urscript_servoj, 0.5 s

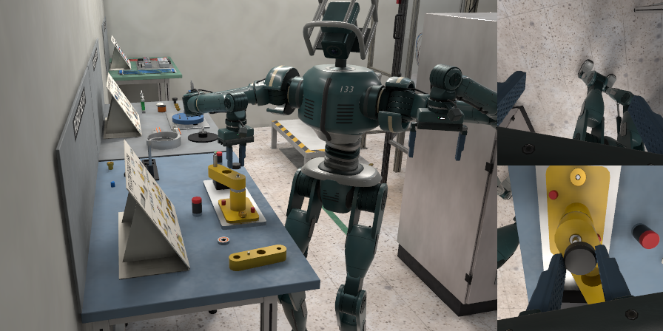R joints 72 57 -66 127 -93 103 7, 357 -219 1037, 0 -1 -100, 87 -49 1, 33. L joints 116 87 -86 120 -73 115 -123, 311 391 1168, 0 0 -100, 34 -94 0, 110. Torso joints 453. Base. Camera 1654 613 1608, -80 -48 -35, -52 86 0
servoj([1.2648, 1.0016, -1.1563, 2.2191, -1.6155, 1.7988, 0.1211]) # right
rq_move(179) # right
servoj([2.0290, 1.5135, -1.5084, 2.0884, -1.2682, 2.0014, -2.1531]) # left
rq_move(0) # left
set_torso([0.453])
set_base([0.000, 0.000, 0.0000])

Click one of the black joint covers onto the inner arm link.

servoj([1.2663, 0.9756, -1.1590, 2.2184, -1.6171, 1.8008, 0.1458]) # right
rq_move(255) # right
servoj([2.0289, 1.5138, -1.5086, 2.0878, -1.2681, 2.0008, -2.1539]) # left
set_base([0.000, 0.000, 0.0001])
